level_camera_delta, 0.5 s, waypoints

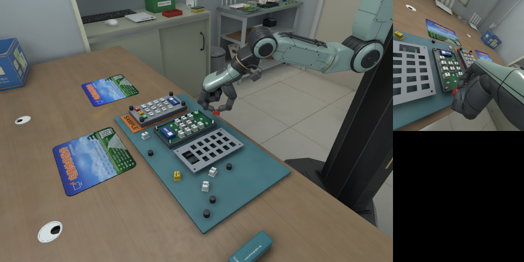R 55 462 693, 0 100 1, -99 0 16, 5, tips 22 38 128, 24 71 131, 8 53 77, -13 51 68. Base. Camera 522, -2 62 78, 100 2 0

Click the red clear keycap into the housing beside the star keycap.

R492500494500436500495t501505498i500496498m500500500r500500500 B500500500
